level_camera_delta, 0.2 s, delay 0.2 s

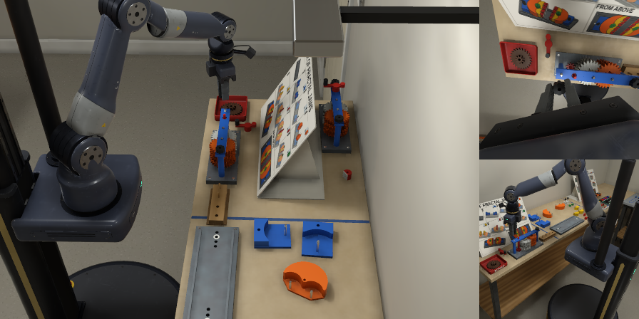R -73 1047 1477, 0 100 1, 33 1 -94, 24. Base. Camera 2022, -2 67 75, 100 2 0

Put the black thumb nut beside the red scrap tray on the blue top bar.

R503511495500484500491 B500500500
